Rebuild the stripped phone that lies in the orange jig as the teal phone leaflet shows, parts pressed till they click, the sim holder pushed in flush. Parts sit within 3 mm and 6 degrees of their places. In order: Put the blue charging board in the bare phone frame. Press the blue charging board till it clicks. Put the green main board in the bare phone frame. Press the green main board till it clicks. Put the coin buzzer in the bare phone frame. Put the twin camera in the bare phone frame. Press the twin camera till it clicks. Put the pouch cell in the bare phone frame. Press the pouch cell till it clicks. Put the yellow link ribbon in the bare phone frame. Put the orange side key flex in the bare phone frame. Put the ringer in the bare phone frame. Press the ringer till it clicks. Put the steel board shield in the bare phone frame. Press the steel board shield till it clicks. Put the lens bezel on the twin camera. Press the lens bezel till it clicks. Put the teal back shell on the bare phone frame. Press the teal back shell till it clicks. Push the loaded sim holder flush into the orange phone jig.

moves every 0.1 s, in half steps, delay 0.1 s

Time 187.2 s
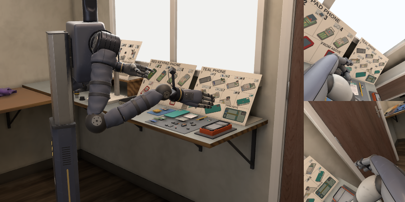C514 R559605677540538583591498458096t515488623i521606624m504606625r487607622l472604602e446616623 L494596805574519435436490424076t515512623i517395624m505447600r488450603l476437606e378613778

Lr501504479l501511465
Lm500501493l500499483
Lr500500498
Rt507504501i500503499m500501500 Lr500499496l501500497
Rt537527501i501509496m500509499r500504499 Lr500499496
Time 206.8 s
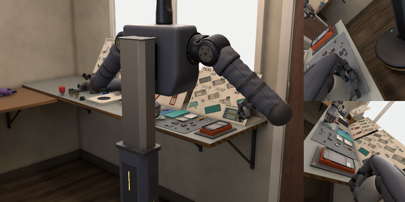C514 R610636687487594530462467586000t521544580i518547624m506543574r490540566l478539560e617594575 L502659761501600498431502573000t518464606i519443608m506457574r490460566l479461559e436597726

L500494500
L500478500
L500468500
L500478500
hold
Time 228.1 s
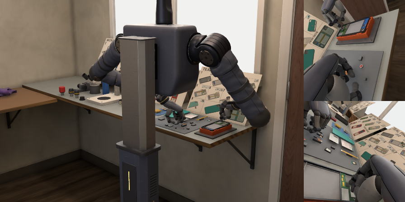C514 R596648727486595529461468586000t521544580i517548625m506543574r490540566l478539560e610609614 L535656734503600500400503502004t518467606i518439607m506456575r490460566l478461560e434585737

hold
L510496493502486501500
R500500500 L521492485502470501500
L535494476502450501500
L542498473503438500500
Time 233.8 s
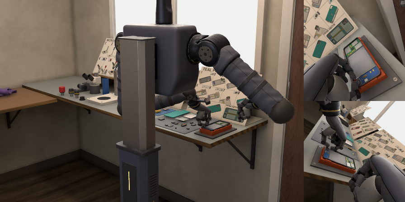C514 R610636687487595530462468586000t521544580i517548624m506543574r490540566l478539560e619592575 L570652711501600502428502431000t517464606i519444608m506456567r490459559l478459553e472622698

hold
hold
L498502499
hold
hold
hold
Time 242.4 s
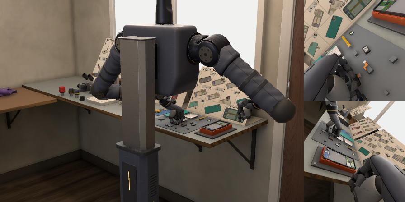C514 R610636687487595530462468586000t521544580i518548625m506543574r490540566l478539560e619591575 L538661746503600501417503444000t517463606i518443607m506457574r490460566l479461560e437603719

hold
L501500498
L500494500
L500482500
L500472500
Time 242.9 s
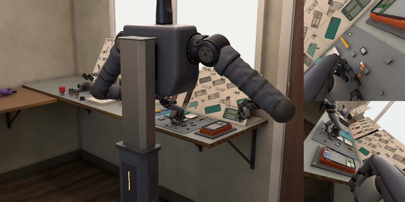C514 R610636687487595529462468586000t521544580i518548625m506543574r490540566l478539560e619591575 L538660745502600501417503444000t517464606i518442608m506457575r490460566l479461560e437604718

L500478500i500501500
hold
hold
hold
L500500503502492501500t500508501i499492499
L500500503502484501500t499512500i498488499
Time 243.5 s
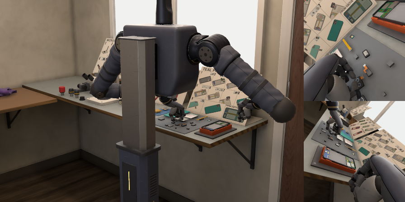C514 R610636687487595529462468586000t521544580i518548625m506543574r490540566l478539560e619591575 L538656745502600501417503444000t517464607i518442608m506457574r490460566l479461560e437603719

L500500503500488500500
Li499494500
hold
hold
L501514498
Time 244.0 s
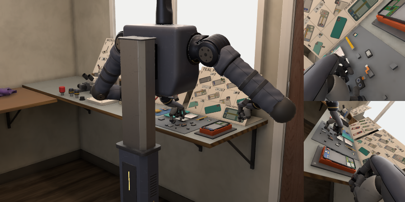C514 R610636687487595530462468586000t521544580i518548625m506543574r490540566l478539560e619591575 L538656746502600502422503438017t517476607i517430608m506457574r490460566l479461560e438605717

L500526497
L500524497
L500514500
hold
L500502500
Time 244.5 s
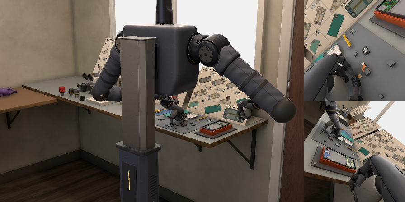C514 R610636687487595530462468586000t521544580i518548625m506543574r490540566l478539560e619591575 L538661745502600502422503438018t517476607i517430608m506457574r490460566l479461560e439606716

hold
hold
Lt501496500i501504500
Lt501495500i501505500
Li501505500
L500498500i500505500
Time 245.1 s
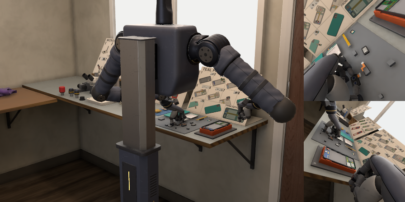C514 R610636687487595530462468586000t521544580i518548625m506543574r490540566l478539560e619591575 L538661745502600502422503438013t517472607i518433608m506457574r490460566l479461560e439607715

Lt500501499i500502499m500500499
Lt500499498i500503498m500500497r500500497l500500497
hold
Lt500496499i500503499m500500497r500500497l501500497
Lm500500497r500500497l501499498
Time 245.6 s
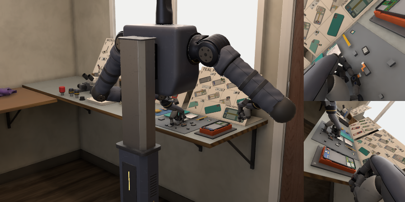C514 R610636687487595529462468586000t521544580i518548625m506543574r490540566l478539560e619591575 L538661745502600502422503438013t518473606i517434608m506457572r490460563l478461557e439607715

Li501504499m500500497l501499498
Lm500500497r500499497l500499498
Lm500500497l500499498
hold
hold
hold
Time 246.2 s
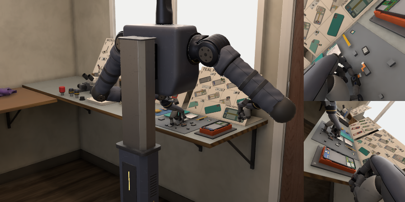C514 R610636687487595530462468586000t521544580i518548625m506543574r490540566l478539560e619591575 L538661745502600502422503438013t517473607i518434608m506457566r490459560l479459554e439606716

hold
L506490499
L515480496
L547472490500498500500
L580468482500496500500e578536502
L605468475500494500500e607544499
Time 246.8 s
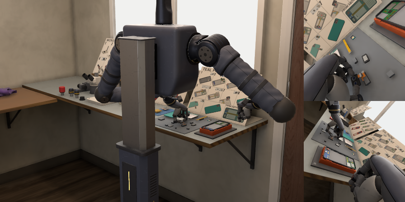C514 R610636687487595529462468586000t521544580i518548625m506543574r490540566l478539560e619591575 L545656744502600502422503437013t517473607i518434608m506457566r490459560l479459554e443609716

L616474473500494500500e622542492
L620478471500494500500e629534485
L620480471500494500500e631520484
L618488470500494500500e625510485
L612496472500494500500e611492504
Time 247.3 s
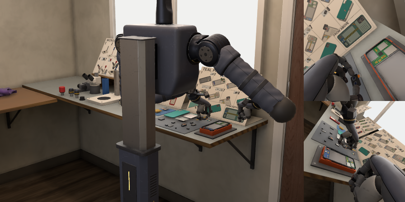C514 R610636687487595529462468586000t521544580i518548625m506543574r490540566l478539560e619591575 L577650736502600501426502433013t517473607i518434608m506457566r490459560l479459554e475618714

L584504480e579488510
L551508490501498498500e548492503
L522508494501498498500
hold
hold
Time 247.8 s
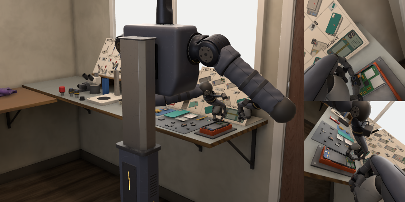C514 R610636687487595529462468586000t521544580i518548625m506543574r490540566l478539560e619591575 L593651733502600502428503430013t517473607i518434608m506457566r490459560l479459554e494616714

hold
L499504502498500499500
L497508500497498498500
L497510500
L498506499
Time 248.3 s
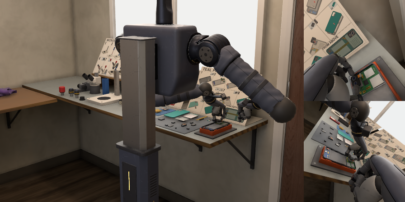C514 R610636687487595529462468586000t521544580i518548625m506543574r490540566l478539560e619591575 L593653733503600501429502430013t517473607i518434608m506457566r490459560l479459554e494617713

hold
L501502498
hold
L500500500
Lt500498499i500503499
Lt500499500i500501500
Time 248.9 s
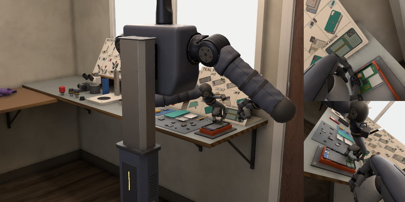C514 R610636687487595530462468586000t521544580i518548625m506543574r490540566l478539560e619591575 L593653732503600501429503430013t517473607i518434608m506457566r490459560l479459554e493617713

Lt500501500i500499500
Lt500502500i500498500
Lt500504500i500496500
Lt500503500
hold
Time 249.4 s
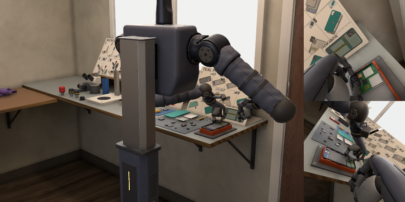C514 R610636687487595530462468586000t521544580i518548625m506543574r490540566l478539560e619591575 L593653733503600501429503430016t517475607i518433608m506457566r490459560l479459554e493617713

hold
hold
L500496500
L500492500
L500484500i499499500m500500502r500500502l500500501
L500480500m500500505r500501503l500502503
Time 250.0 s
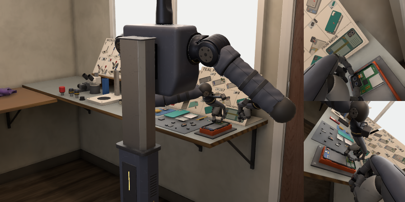C514 R610636687487595530462468586000t521544580i518548625m506543574r490540566l478539560e619591575 L593652733503600501429503430018t517477607i518430608m506457566r490459560l479459554e493617713

L498486499t500499500m500500506r500502503
Lm500500505r500501503l500501504
Li500501500l501501502
Lm500500502r500500502l501500502
Lr500500502
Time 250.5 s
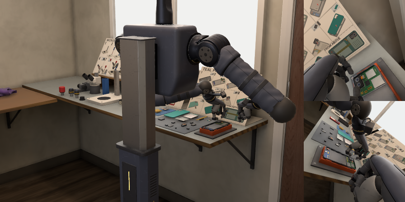C514 R610636687487595530462468586000t521544580i518548625m506543574r490540566l478539560e619591575 L592650732503600501429503430018t517476607i517430608m506457573r490461564l479461558e494617714

L500496500l500500501
L500494500r500499501l500500501
L502494501
hold
hold
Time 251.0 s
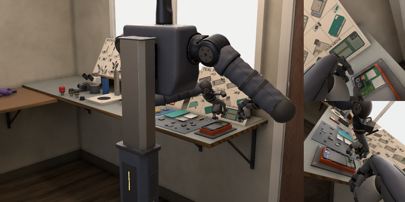C514 R610636687487595530462468586000t521544580i518548625m506543574r490540566l478539560e619591575 L593649733503600501429503430017t517476607i517431608m506457574r490460566l479461560e494617714

hold
Lt500501501i500499502
Lt500506508i498492510
Lt500518516i498478516
Lt501529515i499471513
Lt498529508i500477506
Lt499518501i501487500
Lt497509499i500494499
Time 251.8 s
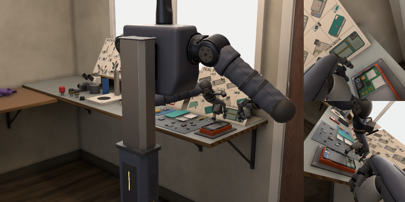C514 R610636687487595530462468586000t521544580i518548625m506543574r490540566l478539560e619591575 L593649733503600501429503430060t518504624i515400625m506457574r490460566l479461560e494617714

hold
hold
R487498535 L482492524505524504500t500496501i500504501
R473500574 L462484552510550507500t500488501i500512501
R461508608 L442486579513574509500t500486501i500512501
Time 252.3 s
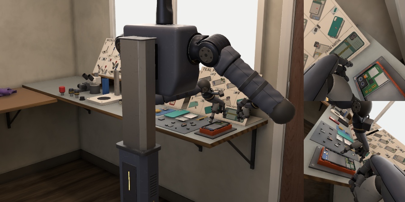C514 R609636692487595530462467586000t521544580i518548625m506543574r490540566l478539560e619593577 L590648735501600503421503439067t515510624i515399625m506457574r490460566l479461560e492616716

R455518626 L431492595519590509500t500493502i500504501
R455524626 L428498596521592505500t501476500i501520500m500500497r500500498l500500498
R459528614 L432500587519588501500t500495500i500504500m500499500r499500500l500500499e420408593
R468530588 L438504578516580499500t501478498i501521498m500500498r500500498l500500498e439412574
R478530561 L444506573515570496500t500510499i500491499m501500500r500499500l501500500
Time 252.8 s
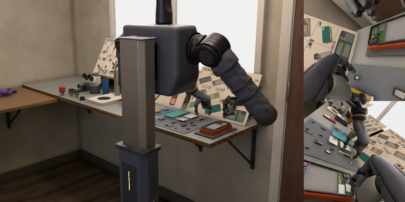C514 R598641720486595529461468587000t521544580i518548625m506543574r490540566l478539560e615605607 L574647757503598519400502506034t515487626i515419627m506457573r490460565l479461558e470598742

R483530544 L448510568514564495500i500491499m500500501r500500501l500500501
R490522530 L450514565513560492500
R495510514 L452522562511560491500l500500501
L467518545508544493500
L487508518502520497500
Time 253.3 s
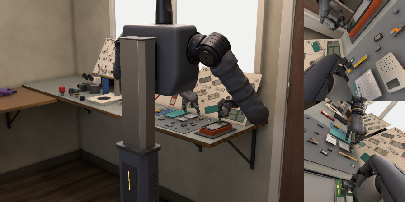C514 R594647732487595529461468586000t521544580i518548625m506543574r490540566l478539560e610608619 L560651777523594524424502565049t515497625i515410626m506456574r490460566l478461559e463588750

hold
hold
R500502500 L500502500
R500510500 L499514502502500501500
R500518500 L500524500
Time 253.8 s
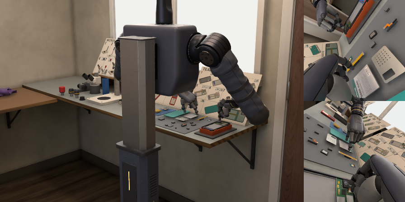C514 R594648732487595530462468586000t521544580i518548625m506543574r490540566l478539560e610608619 L559652778524594524427502568049t515497625i515410626m506456574r490460566l479461559e465588750

R500520500 L500524500
R500516500 L501514498
R501516498i499501500 L502506501
hold
hold
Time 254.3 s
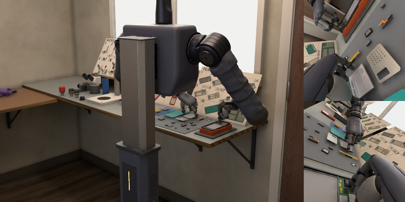C514 R594650732486594530462467586000t521544580i517547624m506543574r490540566l478539560e609608619 L559656777524594524427501568049t515497625i515410626m506456574r490460566l479461559e466590749

Ri499502501
R501514498
Ri499503501
hold
L502502504
hold
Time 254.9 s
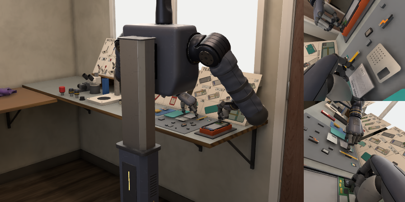C514 R594650732486594530462467586000t521544580i517547624m506543574r490540566l478539560e609608619 L559656777524594524427501568049t515497625i515410626m506456574r490460566l479461559e466590749

hold
hold
R504492491i499503501 Lt500496500i500504500
R510470475
R523460445i499500500 Li500504500
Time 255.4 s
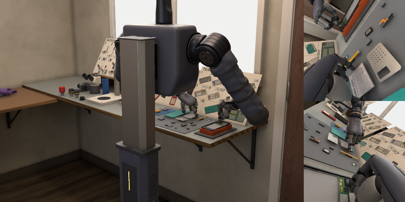C514 R594648730487595530462468586000t521544580i517550625m506543574r490540566l478539560e610608618 L559656778524594524427501568047t516495625i515411626m506456574r490460566l479461559e466590749

R533468408i500498500 Lt500497500i500505500
R537474388 Lt500497500
R538476387 Li500505500
R540476391i500499500 Lt499500500i500501500
R539478395 Lt499495500i500506500m500500499r500500499l500500499
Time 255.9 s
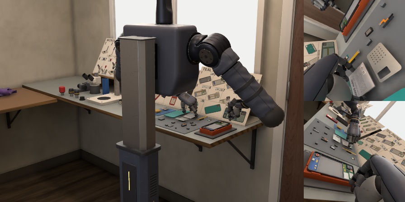C514 R604640705487595530462468587000t521544580i517548624m506543574r490540566l478539560e617602595 L560656778524594524427501568042t516493625i515416626m506456574r490460566l479461559e466590749

R532482409 L500500500t500490500i501509500m500500497r500500497l501500497
R523486430i500501500
R513492462i500501500 Lt501489499i501510499m500500497r500500497
Ri500501500 Li500510499m500500497r500500497l501500497
R502500501 Lm500500497
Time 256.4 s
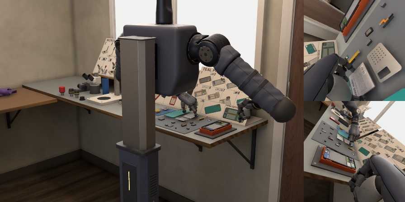C514 R610636687487595530462467586000t521544580i518546624m506543574r490540566l478539560e620591575 L560656778524594524427501568040t515492625i516417626m506456571r490460563l479461557e466590749

Ri500502501 Lt500490500m500500497r500500497
Lm500500497r500499497l500500498
hold
L500498497m500500497r500499498l500499498
hold
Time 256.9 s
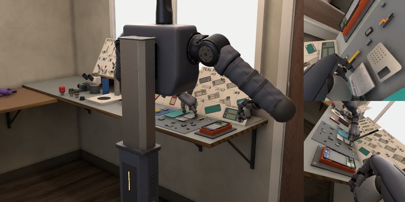C514 R610636687487595530462468586000t521544580i518548625m506543574r490540566l478539560e620591575 L560656778524594524427501568040t515492625i515418625m506456566r490460558l479461553e466590749

L498500499m500499497r500499498
hold
Lr499499499l500499499
hold
L500494497
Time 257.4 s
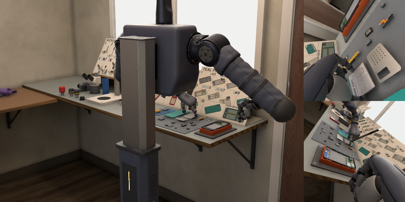C514 R610636687487595529462468586000t521544580i518548625m506543574r490540566l478539560e620591575 L559656778524594524427501568041t515492625i515418625m506455563r490458556l479459551e466590749

L503486492r500498499l500499500
L510478473
L522472439500502500500
L533472410
L539474395500504500500
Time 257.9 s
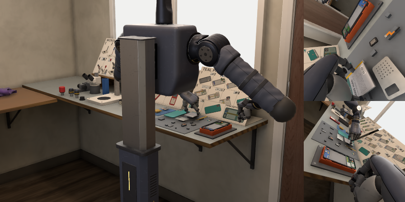C514 R610636687487595529462468586000t521544580i518548625m506543574r490540566l478539560e620591575 L563651769524594524427501569041t515492625i515418625m506455563r490457556l478458551e464589749

L542478387
L544484386
L542488385498504499500
L542488385
L544492386498504499500
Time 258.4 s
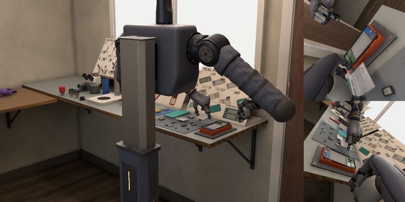C514 R610636687487595529462468586000t521544580i518548625m506543574r490540566l478539560e620591575 L574647738525594523429501571041t515492625i515418625m506455563r490457556l478458551e468593747

L542498387
L535506407500502500500
L521510436
L512510467
hold
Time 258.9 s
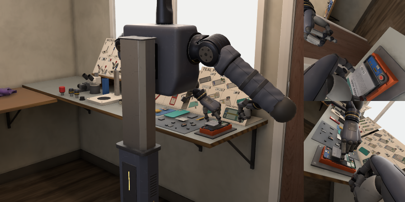C514 R610636687487595530462468586000t521544580i518548625m506543574r490540566l478539560e620591575 L583647715525594523431501572041t515492625i515418625m506455563r490457556l478458551e478601740

hold
hold
hold
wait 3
L499500502
hold
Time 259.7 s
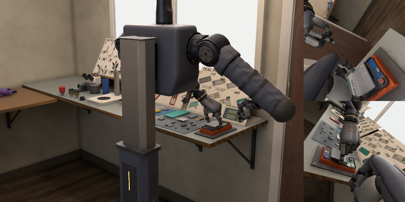C514 R610636687487595529462468586000t521544580i518548625m506543574r490540566l478539560e620591575 L584648714526594522431502572041t515492625i515418625m506455563r490457556l478458551e479602739

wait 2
L501502498499500504500
L503504500498500506500
L503504500
L501504498499500502500
L500502500499500502500
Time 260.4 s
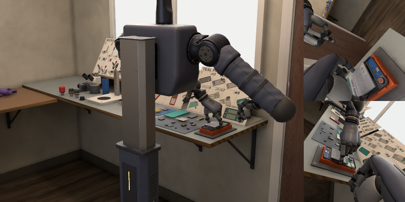C514 R610636687487595529462468586000t521544580i518548625m506543574r490540566l478539560e620591575 L584649714523595522431500572041t515492625i515418625m506455563r490457556l478458551e481602739

L500500500
hold
hold
Lt500492500i500507500
Lt500497500i500502500
Lt500501500i500499500
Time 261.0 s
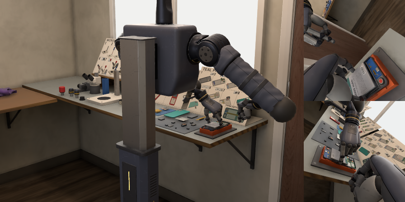C514 R610636687487595530462468586000t521544580i518548625m506543574r490540566l478539560e620591575 L584649714522595521431500572041t515492625i515417625m506455563r490457556l478458551e481602739

Lt500502500i500498500
Lt500503500i500497500
Li500498500
Lt500502500
L500496500
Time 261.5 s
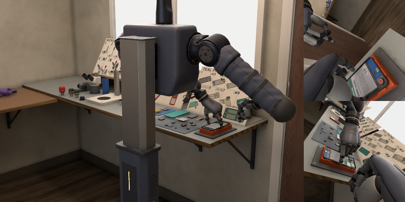C514 R610636687487595530462468586000t521544580i518548625m506543574r490540566l478539560e620591575 L584649714522595521431500572046t515495625i515414625m506455563r490457556l478458551e481602739

L498492499
L498486499i500498500m500501503r500501502l500501501
L497482498t500499500m500501507r500504504l500500503
L498486499m500502507r500501505l500501504
Lm500500507r500501503l501503504
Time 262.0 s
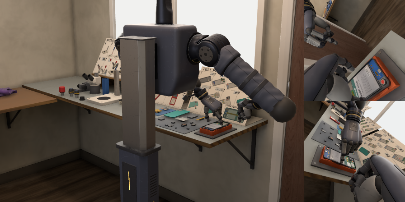C514 R610636687487595530462468586000t521544580i518548625m506543574r490540566l478539560e620591575 L584646714522595521431500572046t515495625i515412625m506456567r490459559l478459553e481601740

Lm500500505r500499504l501502505
Lr500500504
Lr500500502l500500501
Lt500502500i500497500r500501500
Lt500507500i500491500r500501500
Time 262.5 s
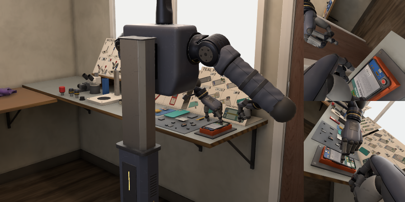C514 R610636687487595530462468586000t521544580i518548625m506543574r490540566l478539560e620591575 L584646714522595521431500572046t515495625i515412625m506457574r490459564l478461558e481601740

Lt500513499i500486499m500500501r500501501l501500500
Lt500515498i500486498r500500502l501500501
Lr500500502l501500502
Lt500506499r500500502
Ll500500501
